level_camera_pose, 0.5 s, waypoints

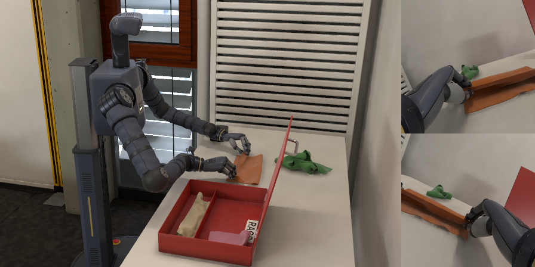R 138 916 1794, 69 72 12, 73 -67 -17, 0, tips 16 45 123, 21 56 126, 4 52 124, -13 49 122, -28 50 109. L 214 919 2016, 46 68 -56, -77 63 13, 0, tips 15 -42 124, 22 -53 126, 4 -52 126, -13 -47 122, -27 -49 109. Base. Camera 1747, 0 38 93, 100 0 0
R534729699569572512573433483000t500500500i500500500m500500500r500500500l500500500 L553730754546568444423563513000t500500500i500500500m500500500r500500500l500500500 B500500500

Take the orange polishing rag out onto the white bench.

R534729699569572512573433483025t499482502i501509500m500515502r500516499l500516500 L553730754546568444423563513022t500515500i499487499m500487499r501482500l500483500
